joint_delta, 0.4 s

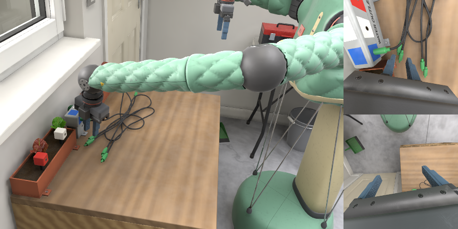R joints 91 41 -75 138 -78 100 -82, 483 -78 302, 0 0 -100, 0 100 0, 110. L joints 94 41 -112 72 104 -64 83, 967 343 59, 9 -14 -99, -82 55 -16, 29. Torso joints 633. Camera 778 1307 710, -7 -86 -51, -100 4 8

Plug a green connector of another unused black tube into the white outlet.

L500499500501499501507500
